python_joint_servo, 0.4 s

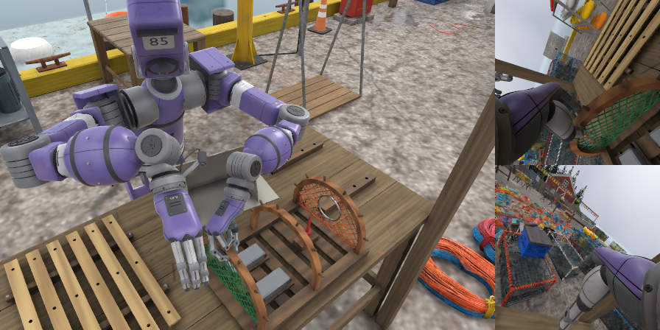R joints 140 49 -93 97 59 -79 65, 633 -243 385, 25 -10 -96, 93 -26 27, 96, tips 15 -12 123, 21 106 124, 4 106 125, -13 107 122. L joints 109 20 -81 96 68 -52 -20, 554 -104 210, 48 -3 -87, 0 100 -3, 16, tips 14 -30 124, 24 -61 125, 6 -61 126, -11 -43 56. Torso joints 412. Base. Camera 1006 -425 962, -59 49 -64, 62 78 2
right.servo_j([2.446, 0.852, -1.628, 1.700, 1.022, -1.384, 1.129])
right.gripper.move(0.096)
right.move_thumb(0.015, -0.012, 0.123)
right.move_index(0.021, 0.106, 0.124)
right.move_middle(0.004, 0.106, 0.125)
right.move_ring(-0.013, 0.107, 0.122)
left.servo_j([1.907, 0.355, -1.411, 1.678, 1.179, -0.909, -0.358])
left.gripper.move(0.016)
left.move_thumb(0.014, -0.030, 0.124)
left.move_index(0.024, -0.061, 0.125)
left.move_middle(0.006, -0.061, 0.126)
left.move_ring(-0.011, -0.043, 0.056)
torso.move(0.412)
base.move(0.000, 0.000, 0.000)

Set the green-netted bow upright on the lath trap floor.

left.gripper.move(0.030)
left.move_thumb(0.015, -0.023, 0.124)
left.move_index(0.023, -0.069, 0.125)
left.move_middle(0.006, -0.071, 0.126)
left.move_ring(-0.011, -0.042, 0.059)
